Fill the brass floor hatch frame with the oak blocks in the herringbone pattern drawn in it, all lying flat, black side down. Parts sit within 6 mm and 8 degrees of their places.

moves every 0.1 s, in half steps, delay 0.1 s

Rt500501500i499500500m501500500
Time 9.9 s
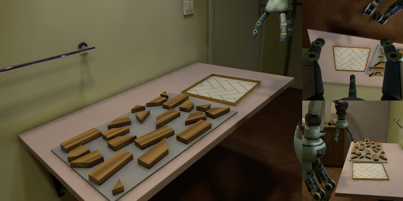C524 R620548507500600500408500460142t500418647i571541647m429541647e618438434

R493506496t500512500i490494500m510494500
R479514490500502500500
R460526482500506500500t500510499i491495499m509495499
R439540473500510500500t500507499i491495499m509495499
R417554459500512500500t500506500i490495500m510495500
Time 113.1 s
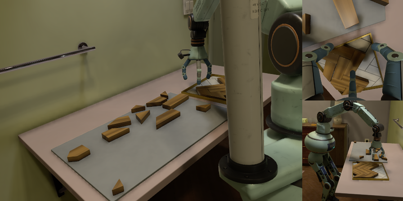C524 R543594528496600493508507599104t500440647i552530646m448530646e559488458

R397500424501524498500
R397500424501524498500
R398500422501524498500
R400500423501524498500
R397498424501524498500
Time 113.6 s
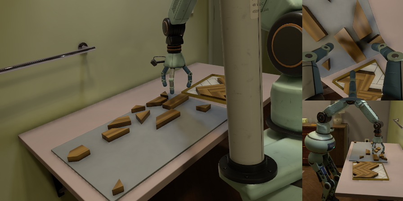C524 R515594507497600496531505595104t500440647i552530646m448530646e545477448

R397500424501522498500
R397504424501522498500
R400510423501524498500
R400514423501524498500
R400518426501524498500
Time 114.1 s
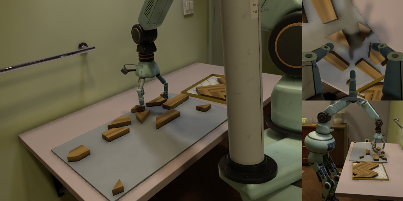C524 R490594488498600498549502587104t500440647i552530646m448530646e530474438

R408522433501522498500
R422524440500518500500
R439520454502514501500
R456518465502510501500
R471514478500506500500
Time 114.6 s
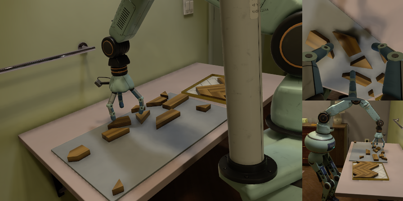C524 R465600469500600500566500575104t500440647i552530646m448530646e516479430

R483510489500504500500
hold
hold
hold
hold
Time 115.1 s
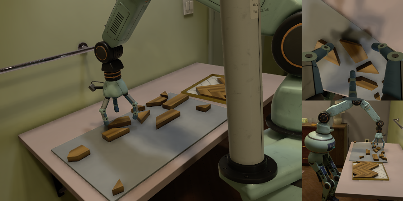C524 R461602466500600500568500573104t500440647i552530646m448530646e514481429

R500518500t500506500i494497500m505497500
R500534500t500512500i489494500m511494500
R500530500t500511500i489494500m511494500
R499516502t500507500i489494500m510494500
Rt500504500i490494500m510494500
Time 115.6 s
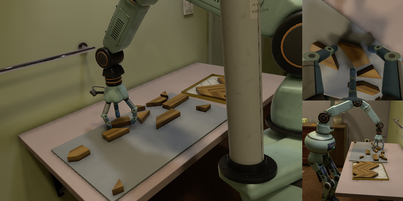C524 R460607466499600500568500573081t500451647i542524646m458525646e512484430

Rt500505500i490494500m510494500
Rt500511500i490494500m510494500
Rt500512500i499500500m504497500
Ri499500500m501500500
Rt500501499i494497499m505498499
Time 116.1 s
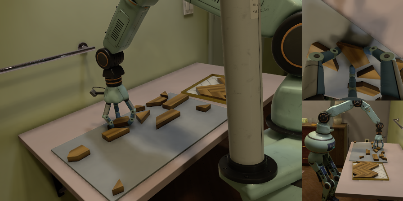C524 R460608466499600500568500573061t500462647i535520647m467518647e512485430

Rt500501498i488492497m510495497
R500490500
R501480498t500506499i487493497m510496498
R505468504500498500500i488495497m509498498
R511460509500494500500
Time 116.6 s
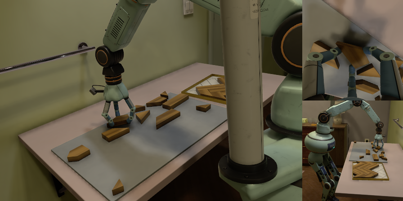C524 R461605466499600500568500573058t500462646i533518647m469516646e513483429

R524464521500488500500i488494497
R540474533500482500500
R558486549498472499500
R573494562498464499500
R587500571500460500500
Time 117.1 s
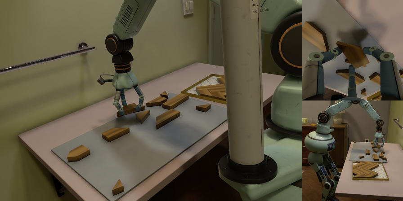C524 R471598475500600500554500584058t500462646i533518647m469516646e519477432

R595500577500456500500
R599500581500452500500i488493497m510499498
R598500582500452500500
R598500582501452498500
R599500581501452498500i488494497m509496498
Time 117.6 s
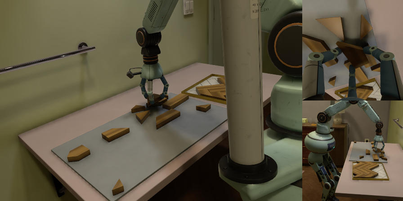C524 R494598494499600500519500598058t500462646i534518647m469516646e532477442

R598500580500452500500
R598502580500452500500
R598504582501452498500
R596506581501454498500
R587506573500458500500
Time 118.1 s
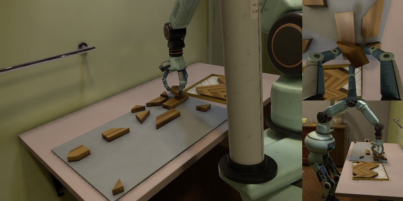C524 R523598518499600500470500595058t500462646i534518647m469515646e546483452

R576508562500462500500
R561510549503470500500
R543510536503478500500m510498498
R526506522501486498500
R514504512
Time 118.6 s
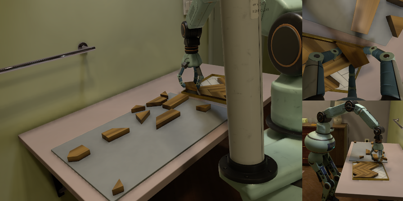C524 R540601532499600500445500583058t500462646i534518647m469515646e556492460

R505502507500498500500
hold
R500500500
hold
hold
R500510500502500501500
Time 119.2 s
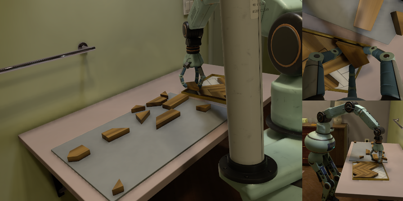C524 R541601533499600500443500582058t500462646i534518647m469515646e557494461

R502520501502500504500
R503520503
R504512501
R507506501
R507504501
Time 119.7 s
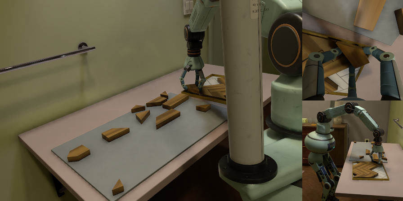C524 R542605534498600500443498582058t500462646i534518647m469515646e558496461

R503502500501500493500
R498502499500500487500m510499498
R494502500501500483500
R494504500501500480500
R496502499501500483500
